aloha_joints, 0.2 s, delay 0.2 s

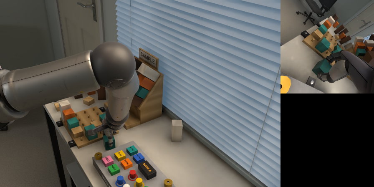R joints 117 33 24 117 16 -4 -111, 393 -54 751, 0 0 -100, 24 97 0, 34, tips 13 15 105, 20 61 106, 5 61 105, -8 34 55. Torso joints 706. Base. Camera 73 -740 1390, 47 71 -51, 83 -55 0
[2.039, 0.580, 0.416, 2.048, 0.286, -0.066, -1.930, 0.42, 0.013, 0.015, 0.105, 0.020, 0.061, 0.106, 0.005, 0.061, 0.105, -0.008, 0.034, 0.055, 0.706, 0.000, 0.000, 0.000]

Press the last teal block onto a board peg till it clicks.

[2.114, 0.565, 0.392, 2.081, 0.300, -0.084, -1.902, 0.21, 0.014, 0.032, 0.102, 0.019, 0.054, 0.105, 0.005, 0.054, 0.103, -0.008, 0.034, 0.052, 0.706, 0.000, 0.000, 0.000]
